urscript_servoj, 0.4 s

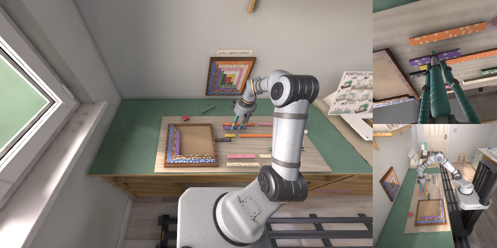R joints 59 -57 35 95 -15 59 -49, 535 -142 863, 0 1 -100, 51 -86 -1, 32. Torso joints 690. Base. Head 0 50. Camera 17 168 1519, 64 0 -77, 0 -100 0
servoj([1.0315, -1.0034, 0.6157, 1.6560, -0.2576, 1.0214, -0.8479])
rq_move(191)
set_torso([0.690])
set_base([0.000, 0.000, 0.0000])
set_head([0.0005, 0.8811])

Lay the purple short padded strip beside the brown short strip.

servoj([1.0237, -1.1996, 0.4680, 1.8559, -0.2370, 0.9606, -0.6281])
rq_move(207)
